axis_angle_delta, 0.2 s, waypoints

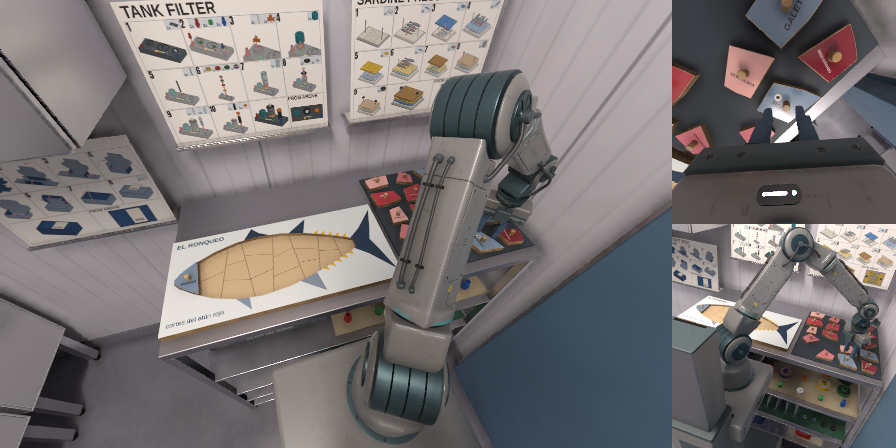R 332 -426 68, 0 1 -100, -72 -69 0, 33. Base. Head -17 49. Camera -2 127 641, 63 -19 -75, -29 -96 0

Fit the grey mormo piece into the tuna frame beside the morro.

position: 0.0 -0.2 -0.2; rotation: -0.91 -0.39 -0.12 0.3
base: 0.0 0.0 0.0
head: -0.4 -0.2
